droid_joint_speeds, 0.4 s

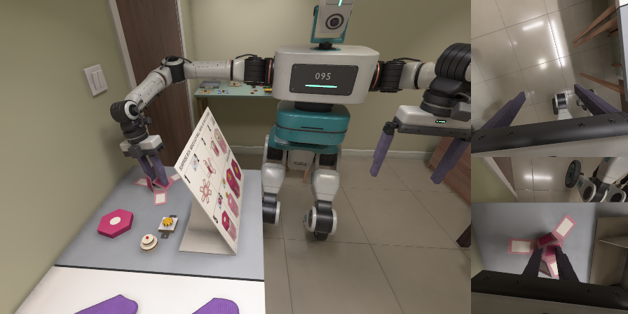R joints 105 81 -116 81 -72 78 -1, 413 -510 18, 2 23 -97, 5 97 23, 32. L joints 109 46 -93 107 106 -96 61, 426 199 172, 0 0 -100, 0 -100 0, 128. Torso joints 196. Base. Camera 943 -115 512, -82 -19 -55, -22 98 -1

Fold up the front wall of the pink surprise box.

[0.08, -0.02, 0.00, 0.43, -0.64, 0.07, 0.58, 0.67, 0.00, 0.01, 0.00, 0.00, 0.00, 0.00, 0.00, 0.00, 0.000, 0.000, 0.000, 0.000]
